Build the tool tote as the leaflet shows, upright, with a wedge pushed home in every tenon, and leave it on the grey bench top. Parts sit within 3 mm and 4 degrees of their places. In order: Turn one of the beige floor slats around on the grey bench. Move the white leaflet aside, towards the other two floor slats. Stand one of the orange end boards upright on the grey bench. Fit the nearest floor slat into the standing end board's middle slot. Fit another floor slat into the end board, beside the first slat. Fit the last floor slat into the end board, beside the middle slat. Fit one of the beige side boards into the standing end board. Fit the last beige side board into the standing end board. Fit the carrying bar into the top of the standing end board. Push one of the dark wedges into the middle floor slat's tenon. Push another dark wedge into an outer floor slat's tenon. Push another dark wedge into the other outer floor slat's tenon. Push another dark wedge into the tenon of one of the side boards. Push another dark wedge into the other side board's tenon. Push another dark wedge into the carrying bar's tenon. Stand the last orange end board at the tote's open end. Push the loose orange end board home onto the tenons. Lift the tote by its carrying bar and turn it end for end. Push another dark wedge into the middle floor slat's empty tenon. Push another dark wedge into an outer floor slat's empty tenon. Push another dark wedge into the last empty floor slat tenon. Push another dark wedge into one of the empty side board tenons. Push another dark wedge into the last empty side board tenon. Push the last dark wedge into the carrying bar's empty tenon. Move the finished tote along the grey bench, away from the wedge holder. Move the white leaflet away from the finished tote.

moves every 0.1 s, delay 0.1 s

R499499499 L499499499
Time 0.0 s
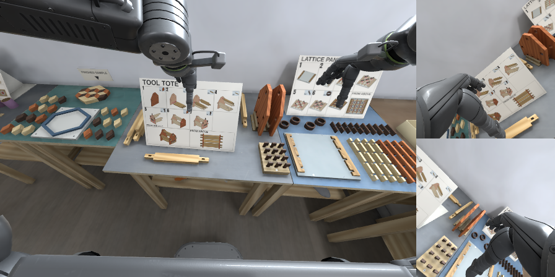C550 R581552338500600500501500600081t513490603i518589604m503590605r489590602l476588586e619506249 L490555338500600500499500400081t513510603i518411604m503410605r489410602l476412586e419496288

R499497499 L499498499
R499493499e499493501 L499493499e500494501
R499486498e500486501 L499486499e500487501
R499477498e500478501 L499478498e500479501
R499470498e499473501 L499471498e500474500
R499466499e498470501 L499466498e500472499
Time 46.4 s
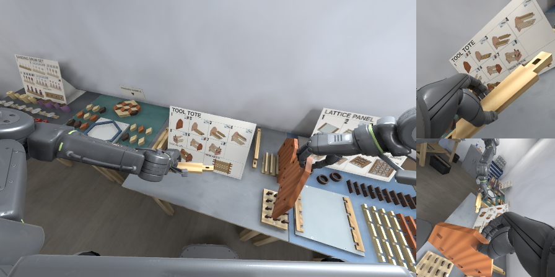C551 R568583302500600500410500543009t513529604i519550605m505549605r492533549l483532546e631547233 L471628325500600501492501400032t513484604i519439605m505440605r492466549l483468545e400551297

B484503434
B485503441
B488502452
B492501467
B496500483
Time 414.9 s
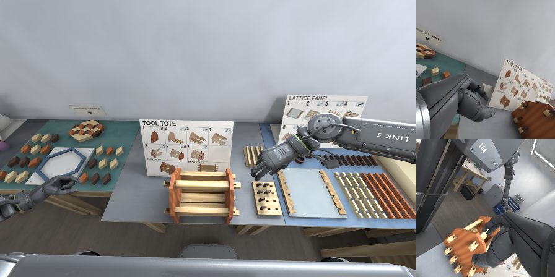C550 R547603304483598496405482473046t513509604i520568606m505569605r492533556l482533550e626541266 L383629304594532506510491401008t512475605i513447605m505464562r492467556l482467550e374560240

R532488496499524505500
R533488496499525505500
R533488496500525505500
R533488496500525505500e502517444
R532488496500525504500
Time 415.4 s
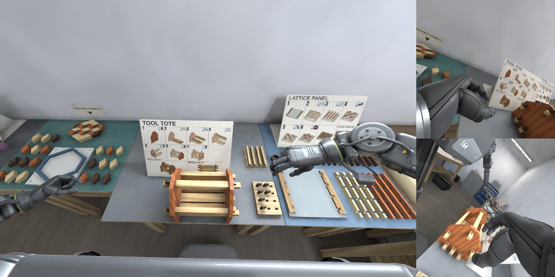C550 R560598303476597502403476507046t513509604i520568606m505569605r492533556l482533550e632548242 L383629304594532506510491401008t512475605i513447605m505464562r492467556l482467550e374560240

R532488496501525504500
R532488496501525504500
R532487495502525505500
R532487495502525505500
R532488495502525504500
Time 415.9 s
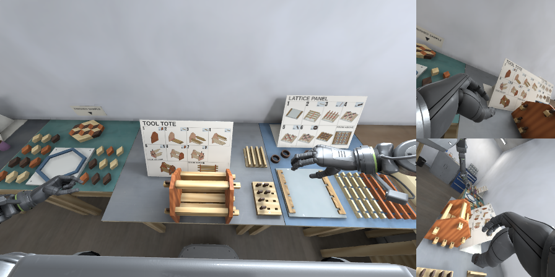C550 R572594303472595512413469539046t513509604i520568606m505569605r492533556l482533550e630555221 L383629305594532506510491401008t512475605i513447605m505464562r492467556l482467550e374561240

R532488495502525504500e484510459
R531488496503525504500e483509462
R531488496503524503500e483507464
R531487496503525503500e482506467
R531488496504525503500
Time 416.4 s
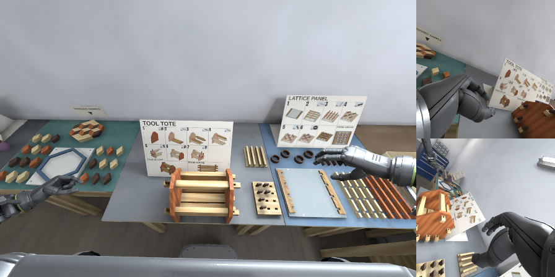C550 R585588302473593526434463565046t513509604i520568606m505569605r492533556l482533550e624558204 L383629305594532506510491401008t512475605i513447605m505464562r492467556l482467550e374561240

R530488496504524503500
R526490496504521502500
R521492497503517502500
R514495498502511501500
hold
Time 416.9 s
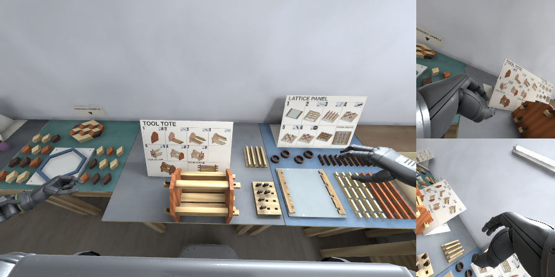C550 R596584301479590537459457580046t513509604i520568606m505569605r492533556l482533550e618559194 L383629305594532506510491401008t512475605i513447605m505464562r492467556l482467550e374561240

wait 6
R500500500
hold
hold
hold
B500501496
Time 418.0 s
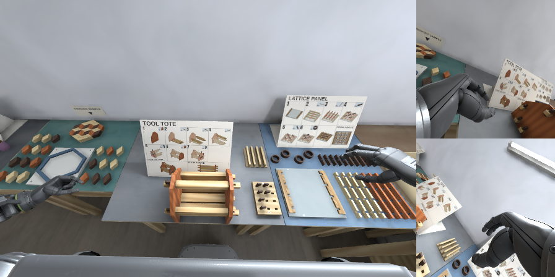C550 R598583301481590539463456582046t513509604i520568606m505569605r492533556l482533550e617558192 L383629305594532506510491401008t512475605i513447605m505464562r492467556l482467550e374561240

B498504485
B497508470
B496513456
B495516444
B494519435
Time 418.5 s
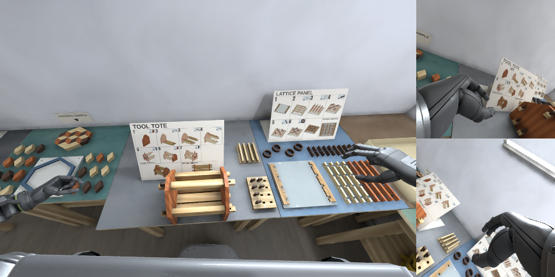C550 R598584301481590539463456582046t513509604i520568606m505569605r492533556l482533550e616558192 L382629304594533506510491401008t512475605i513447605m505464562r492467556l482467550e374561240

B493520430
B493520430
B494518434
R501501500 B495516442
B496513453
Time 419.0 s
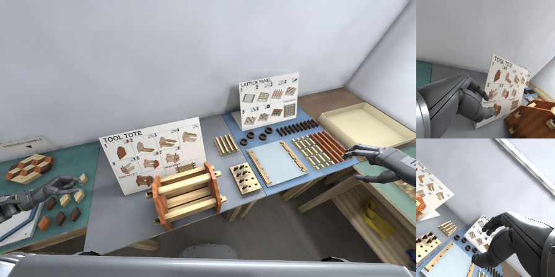C550 R598583301481590539463456582046t513509604i520568606m505569605r492533556l482533550e618558196 L383629305594532506509491401008t512475605i513447605m505464562r492467556l482467550e375561238

B497509467
B498505483
hold
hold
hold
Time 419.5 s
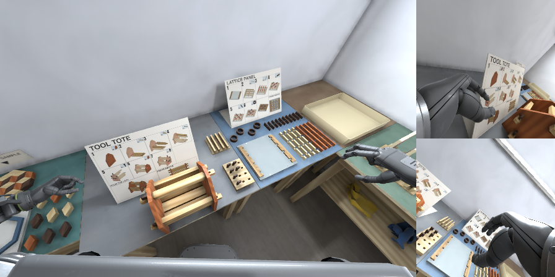C550 R598584301481590539463456582046t513509604i520568606m505569605r492533556l482533550e617558192 L383629305594532506509491401008t512475605i513447605m505464562r492467556l482467550e375561240

hold
hold
hold
Ri500502500m500499500
Rt500495501i499507500m499489496
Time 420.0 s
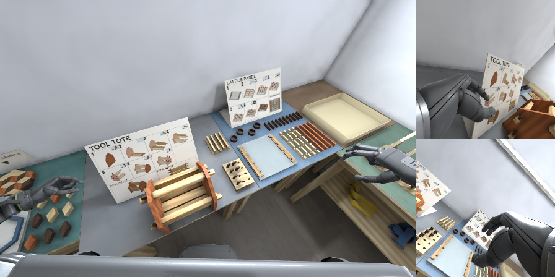C550 R598584301481590539463456582046t513509604i520568606m505569605r492533556l482533550e617558192 L383629305594532506510491401008t512475605i513447605m505464562r492467556l482467550e375561240

Rt500488501i496514500m499473480
Rt500483499i495515499m500471465
Rt500485498i495513498m501481467
Ri496507498m501493480
hold
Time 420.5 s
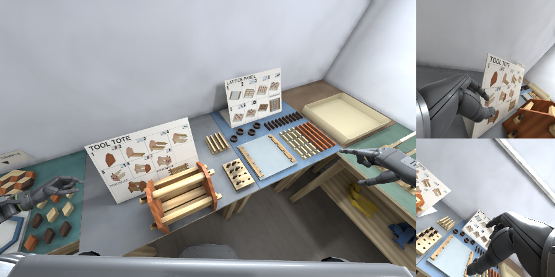C550 R598584301481590539463456582058t513492604i514587605m505537570r492533556l482533550e617558192 L383629305594532506510491401008t512475605i513447605m505464562r492467556l482467550e374561240

Rm500499495
Rt500502501m500500496
R497506503498500502500t500511501i500494501
R492515509496500504500t500516501i500489501
R484527518492499507500t500511501i500489501
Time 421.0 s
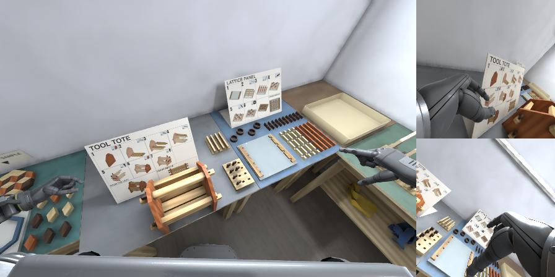C550 R597585302479590538464457583050t512497604i513582605m505536563r492533556l482533550e618557194 L383629305594532506510491401008t512475605i513447605m505464562r492467556l482467550e374561240

R478539526488499511500i500488500e527488542
R473547531486499513500t500502499i500487500e530488555
R470552534485499514500t500502498i500488500
R469554534484498515500t500506499i500488500e526487576
R468554534484498515500t500509500i500488500e520488584
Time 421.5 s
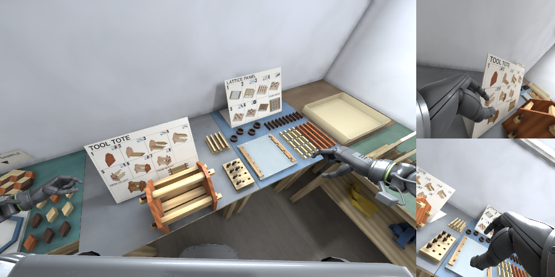C550 R585603314462591520468467589031t512506605i513564605m505536563r492533556l482533550e629552216 L383629304594533506509491401008t512475605i513447605m505464562r492467556l482467550e374561240

R468555534484499515500t500510500i500493500
R468556534484499515500t500511500i500495500
R469556535484499514500t500510500i500497500e495507589 Le500501500
R470557535485500514500t500501500e487520582
R467557535485500515500t501508498i502488497m500500499r500500498l500500499
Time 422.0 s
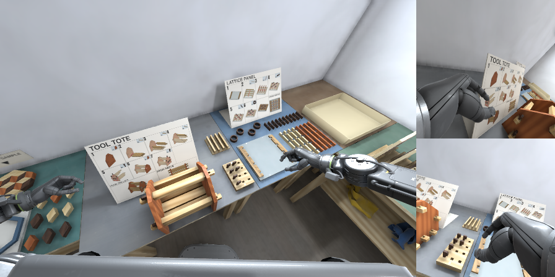C550 R573623325446584500470481594013t513520605i513555605m505536562r492533556l482533550e632550245 L383630304594532506510491401008t512475605i513447605m505464562r492467556l482467550e374562240

R466556535486500516500t500503500i500499500m500501500r500500499l501500500
R466555534486500517500t500507499i500496499
R466556534486500517500t501514496i501490496m500500498r500501498l500501499
R465556534486500517500t500501500i500501500m500499500r500500501l500501500
R465555533486500516500i499507502m500500501r500500501l500500501
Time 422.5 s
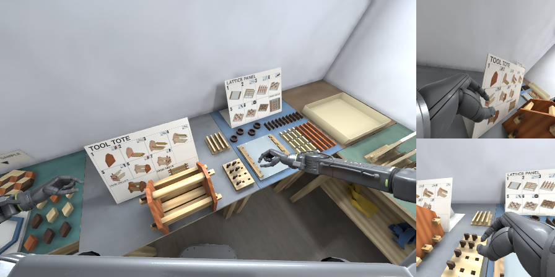C550 R559646339428567482472495596000t513530602i514544603m505537561r492534554l482533549e620566272 L383629304594533506510491401008t512475605i513447605m505464562r492467556l482467550e374561239

R466548525489500513500l500500501
R468539514493500509500i499505501
R476526505
R486514500
hold
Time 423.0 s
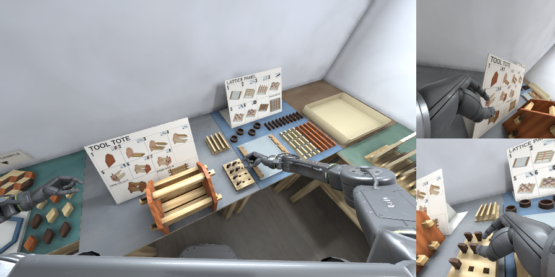C550 R546663346419553474471503596008t513525604i513554605m505537563r492534556l482533550e599586286 L383629304594532506510491401008t512475605i513447605m505464562r492467556l482467550e375561239

hold
hold
hold
hold
hold
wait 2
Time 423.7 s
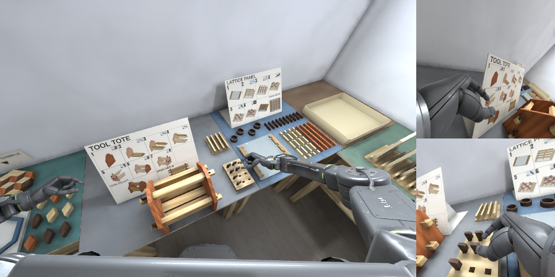C550 R546663346419553474471503596008t513525604i513554605m505537563r492534556l482533550e598587286 L383629304594532506510491401008t512475605i513447605m505464562r492467556l482467550e375561239

R502499499
hold
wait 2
R495504497
R490509495500500501500
R486512493
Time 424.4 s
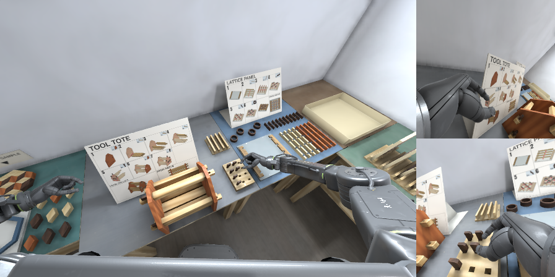C550 R545664346419553474471503596008t513525604i513554605m505537563r492534556l482533550e598587286 L383629304594532506510491401008t512475605i513447605m505464562r492467556l482467550e375561239

R486511493
R490508495
hold
hold
hold
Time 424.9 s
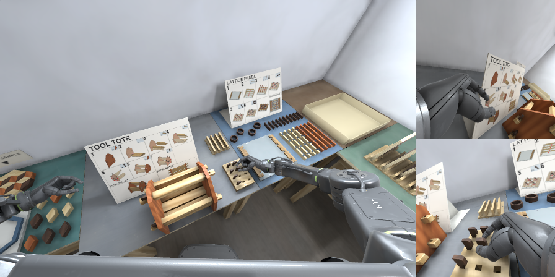C550 R541667344419553474471503596008t513525604i513554605m505537563r492534556l482533550e595590286 L383629304594532506510491401008t512475605i513447605m505464562r492467556l482467550e375561239

hold
Rt500502500i500498500
Rt500504500i501496500
Rt500504500i501495500
Rt500504500i501495500
Rt500504500i500495500
Rt500504500i500495500
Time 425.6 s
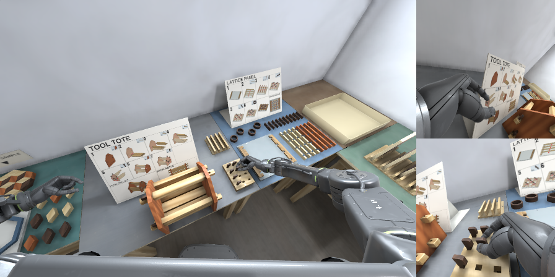C550 R541667344419553474471503596001t513529604i514548605m505537563r492534556l482533550e595590286 L383629304594532506510491401008t512475605i513447605m505464562r492467556l482467550e375561239

Rt500504500
Rt500503499i501496498m500500499
Rt500507497i501492496m500500497r500500498l500500498
Rt501510496i502490496
Rm500500497r500500497l501500498
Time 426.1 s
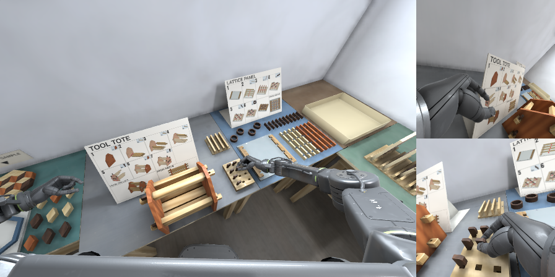C550 R541667344419553474471503596000t513530604i514546605m505537561r492534555l482533549e595590286 L383629304594532506510491401008t512475605i513447605m505464562r492467556l482467550e375561239

Rm500500497l501501498
Rr500500498
Rm500500497r500500498l500500498
hold
Rm500500497r500500498l500500498
hold
Rr500500498l501499500
Rl501499500
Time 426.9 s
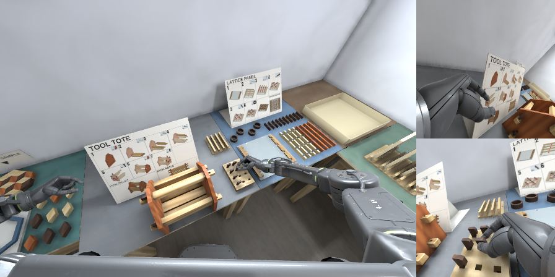C550 R541667344419553474471503596000t513531604i514546605m505537555r492534549l482533545e595590286 L383629304594532506510491401008t512475605i513447605m505464562r492467556l482467550e375561239

hold
Rl501499500
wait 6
R501491499
R501483498
R499476498499500500500
R497472496
R493471494498500499500
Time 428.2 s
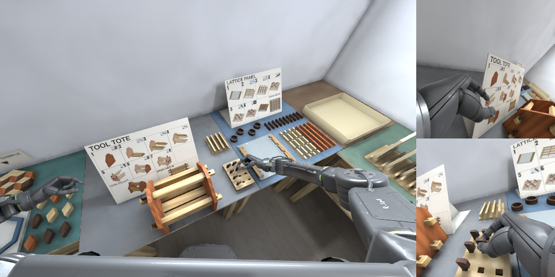C550 R541663344419553474472503596000t513531604i514546605m505537555r492533549l483532545e598587286 L383629304594532506510491401008t512475605i513447605m505464562r492467556l482467550e375561239

R489470492496500498500
R485469490495500498500
R481468488494499498500
R474465483493499497500
R467465479492499496500
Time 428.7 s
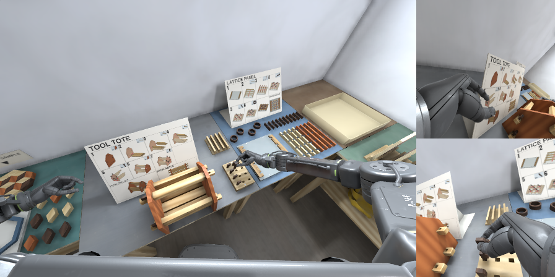C550 R535650341421554471472510595000t513531604i514546605m505537555r492533549l483532545e607574286 L383629304594532506510491401008t512475605i513447605m505464562r492467556l482467550e375561239

R459477474490499496500
R455494471490499495500
R455516471489499495500
R458531474490499495500
R462536477491499496500
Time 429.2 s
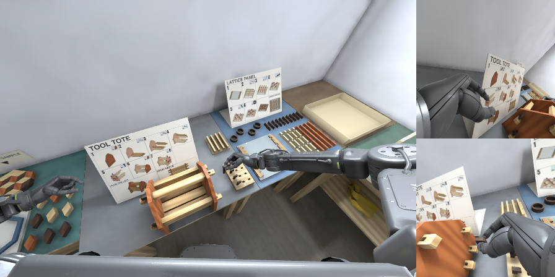C550 R520645332424554464472523593000t513531604i514546605m505537555r492533549l483532545e605569291 L383629304594532506510491401008t512475605i513447605m505464562r492467556l482467550e375561239

R466533480493499497500
R471524482495500498500
R476515485
R484507490
hold
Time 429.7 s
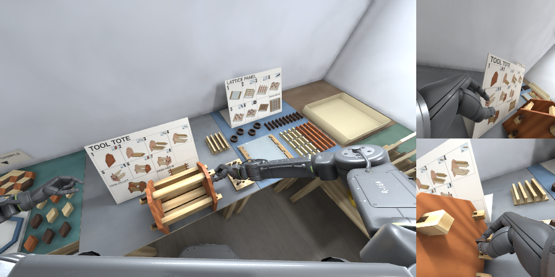C550 R506657323427553458472533590000t513531604i514546605m505537555r492533549l483532545e595577295 L383629304594532506510491401008t512475605i513447605m505464562r492467556l482467550e375561239

hold
hold
hold
R500501499498500503500
R499501499495500505500
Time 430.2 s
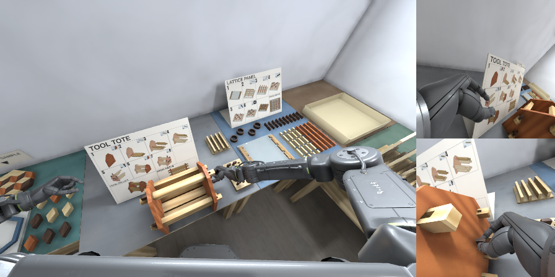C550 R504658322427553458473533590000t513531604i514546605m505537555r492533549l483532545e593578295 L383629304594532506510491401008t512475605i513447605m505464562r492467556l482467550e375561239

R499502499
R500502499497500503500
R501502499
R501502499
R501502499
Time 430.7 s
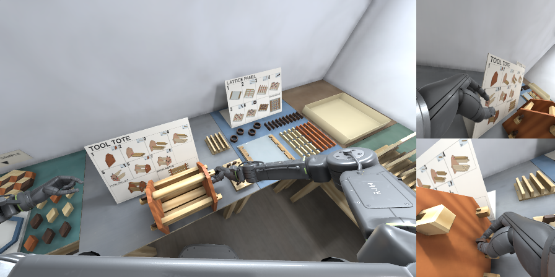C550 R504659322424548456471536589000t512531604i514546605m505537555r492533549l483532545e592580295 L383629304594532506510491401008t512475605i513447605m505464562r492467556l482467550e375561239

R500502500
R500502501
R500501501
R500500501
R500500501
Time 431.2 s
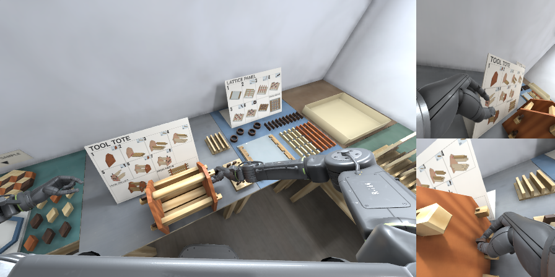C550 R503659323424548456471536589000t513531604i514546605m505537555r492533549l483532545e592580295 L383629304594532506510491401008t512475605i513447605m505464562r492467556l482467550e375561239

R500501499503500501500
R501501496506500503500
R503501493511500505500
R504501491515500507500
R505503489518500508500
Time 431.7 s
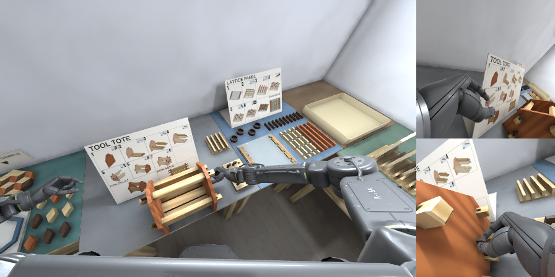C550 R503660322423548459470529591000t513531604i514546605m505537555r492533549l483532545e593583292 L383629304594532506510491401008t512475605i513447605m505464562r492467556l482467550e375561239

R505504490519500508500
R504504492514500506500
R503503495508501504500
hold
hold
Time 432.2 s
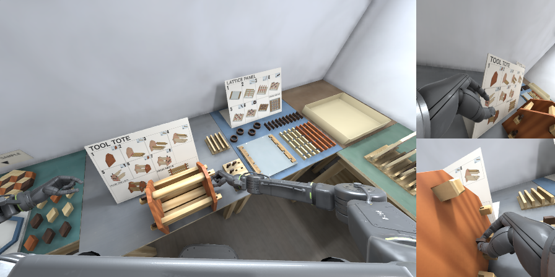C550 R504661320419549468468508594000t513531604i514546605m505537555r492533549l483532545e597595279 L383629304594532506510491401008t512475605i513447605m505464562r492467556l482467550e375561240

hold
hold
R501499499501500499500i501490496m500499507r500501506l499501504
R501499498t503520491i504479489m500499505r500501503l499501502
R501499498502499498500t504529485i506470482m500500501r499501500l500501500
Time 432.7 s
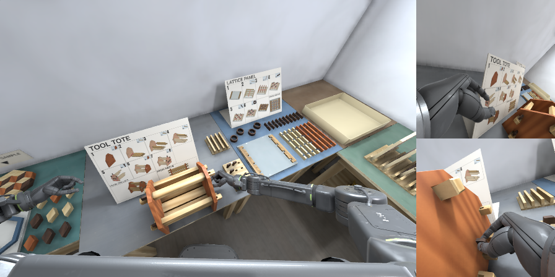C550 R504661320418549469469508595000t513531604i514546605m505536558r492534552l482533547e598596278 L383629304594532506510491401008t512475605i513447605m505464562r492467556l482467550e375561239

Rt504529484i506471482m500500497
R500500499502499498500l501501498
R500500498i506472483m500500497r500500498l500500498
R500500498502500498500t505528485l500500498
hold
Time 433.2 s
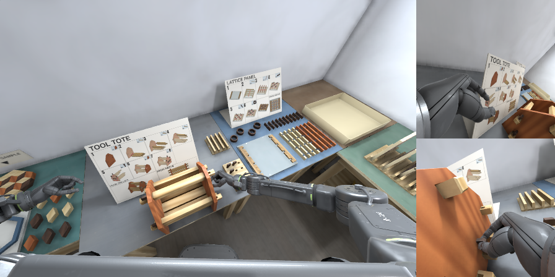C550 R504661320420551469468506594000t512533603i514545605m505536555r491534550l482534545e598595278 L383629304594532506510491401008t512475605i513447605m505464562r492467556l482467550e375561239

R500502498501500498500i506471482m500501498r500501498l500501499
R500504498
R500507498
R500510498
R501513499500500502500
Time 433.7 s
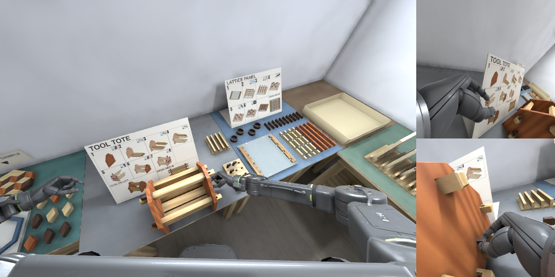C550 R504663319421553470468506595000t512533603i514545605m505537553r492535548l482534543e597596278 L383629304594532506510491401008t512475605i513447605m505464562r492467556l482467550e375561239

R501514499499500503500
R501511499
hold
hold
hold
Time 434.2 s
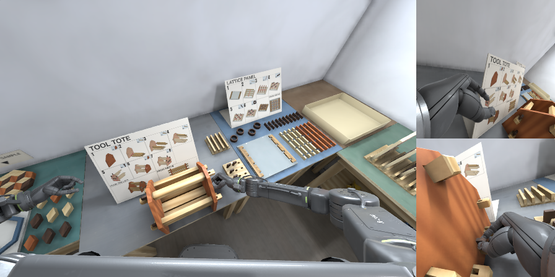C550 R504667320420551469468506594000t513532603i514545605m505537553r492535548l482534543e595599277 L383629304594532506510491401008t512475605i513447605m505464562r492467556l482467550e375561240

R501502499500500500500
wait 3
Rt502515494i503484493
Rt500499500i500499500
Ri500501500
Rt499499500i500501500
Rt500499500i500502500
